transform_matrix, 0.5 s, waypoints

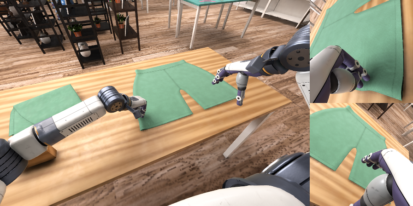R 357 -397 231, 0 0 -100, 100 0 0, 96, tips 15 -12 123, 21 106 124, 4 106 125, -13 107 122, -28 104 102. L 528 -124 25, 2 -4 -100, -50 86 -4, 0, tips 14 -65 114, 22 -49 125, 4 -42 120, -12 -53 122, -28 -55 109. Base. Head -22 47. Camera 124 -31 547, 63 -26 -73, -38 -92 0
right matrix: 0.000 1.000 0.000 0.357 1.000 0.000 0.000 -0.397 0.000 0.000 -1.000 0.231; gripper: 0.096; thumb: 0.015 -0.012 0.123; index: 0.021 0.106 0.124; middle: 0.004 0.106 0.125; ring: -0.013 0.107 0.122; little: -0.028 0.104 0.102
left matrix: -0.866 -0.500 0.018 0.528 -0.501 0.865 -0.039 -0.124 0.004 -0.043 -0.999 0.025; gripper: 0.000; thumb: 0.014 -0.065 0.114; index: 0.022 -0.049 0.125; middle: 0.004 -0.042 0.120; ring: -0.012 -0.053 0.122; little: -0.028 -0.055 0.109
base: 0.000 0.000 0.000
head: -0.391 0.816

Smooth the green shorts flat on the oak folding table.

left matrix: -0.865 -0.501 0.008 0.528 -0.501 0.865 -0.011 -0.126 -0.002 -0.013 -1.000 0.031; gripper: 0.016; thumb: 0.013 -0.030 0.126; index: 0.023 -0.062 0.125; middle: 0.003 -0.058 0.124; ring: -0.012 -0.062 0.122; little: -0.028 -0.064 0.109
